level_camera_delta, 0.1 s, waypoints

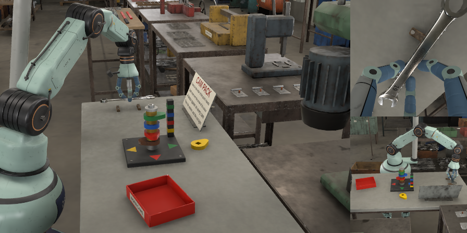R -200 587 1648, 3 99 -12, -20 12 97, 25, tips 0 -15 148, 18 15 147, -18 15 147. Base. Camera 640, 0 38 92, 100 0 0

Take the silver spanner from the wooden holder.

R500492500501502500485t500521489i497487497m503487497 B500500500
